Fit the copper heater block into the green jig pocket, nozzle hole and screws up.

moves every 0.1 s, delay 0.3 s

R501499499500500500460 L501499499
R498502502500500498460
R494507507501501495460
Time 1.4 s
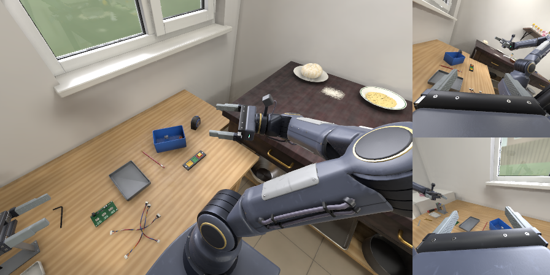C548 R506596357403507523522494597110e561546280 L391620296576507564562463431110e384564213

R488514515501502491460
R483520521501503487460
R480524525502503484460
R480525527502503483460 L500500499
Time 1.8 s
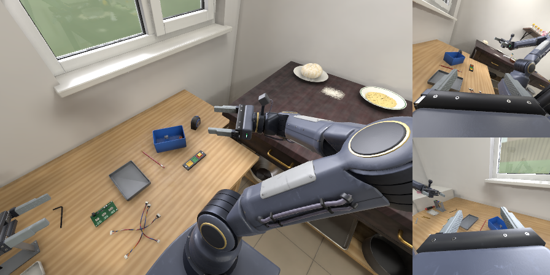C548 R503599361404514524523492597074e559545283 L392620296576507564562463431110e384564213

R480525528502504483469
R480525527502504482500
R480525527502504482500
R480526527502504483500
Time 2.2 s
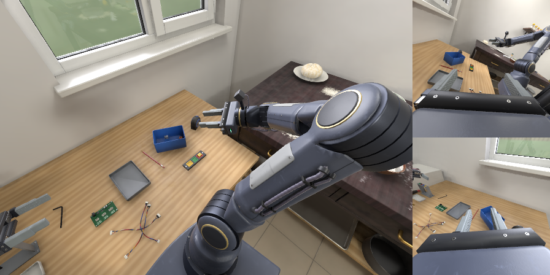C548 R494610373412537529524483596029e549539295 L391620296576507564562463431110e384564213

R481526527502504483500
R482526527502504482500
R483527526502504483500
R483528525502503483500
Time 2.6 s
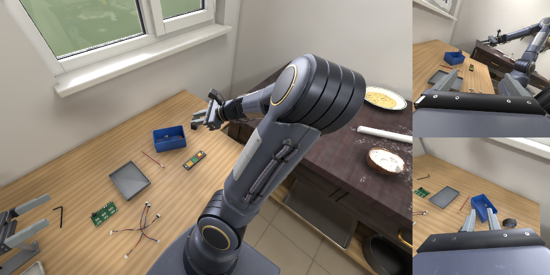C548 R485622385426558534524475594027e533535306 L392620295576507564562463431110e384564213

R484530525502503482500
R485530524502504482500e444510520
R486530522502504483500e443514518
R487531522502504483500
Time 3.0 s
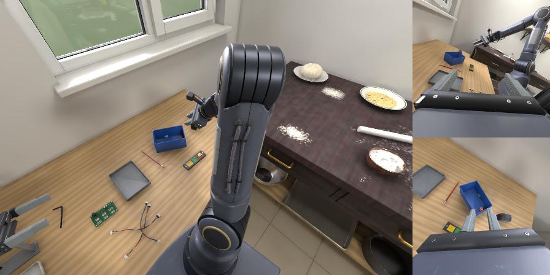C548 R478635396446575538520467592027e511536317 L392621295576507564562463431110e384564213

R488532520502504483500
R489530518502503484500
R491523515502502487500
R494516510502502491500
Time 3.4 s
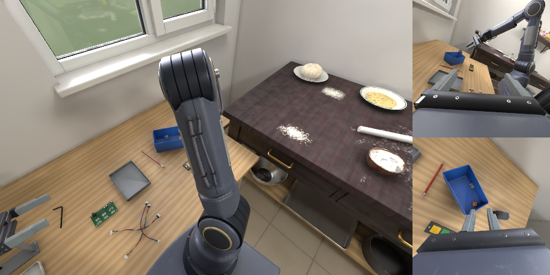C549 R472649406469585543515460590027e487544325 L392621295576507564562463431110e384564213

R497508505501501495500
hold
R501499500
hold
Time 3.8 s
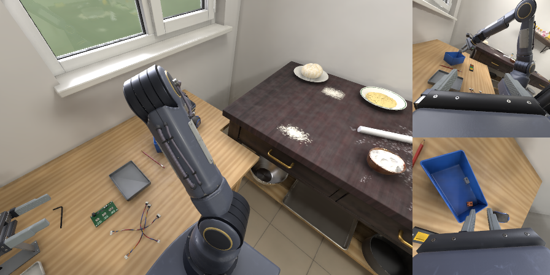C549 R469657411483588545511457589027e472553327 L392621295576507564562463431110e384564212

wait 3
R501499499
hold
R501499499
R501499499
hold
R500500499499501500500
R499502499497501499500
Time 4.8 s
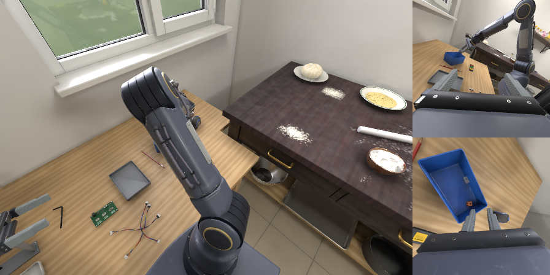C549 R469657411483588545511457589027e472553327 L392621295576507564562463431110e384564213

R498504499494501497500
R496506499489502494500
R495508499486502492500
R494509498485502492500
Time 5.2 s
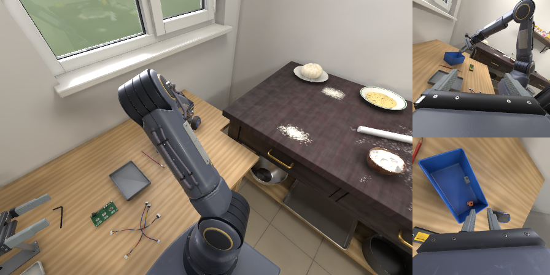C549 R468658411485590541512461591027e468555327 L392620295576507564562463431110e384564213

R495509498484503492500
R496509498484503492500
R497512498485503492500
R498522499491502495500
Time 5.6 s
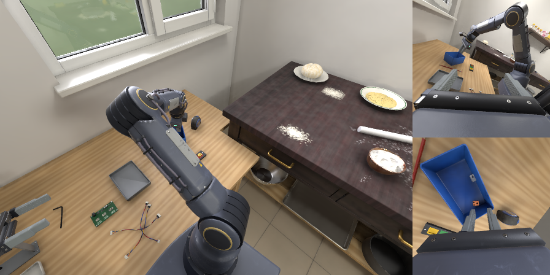C549 R466661411497598519512481597027e458568330 L392621295576507564562463431110e384564213

R499532500
R501532501499500500500e495522509
R502527501
R502521500
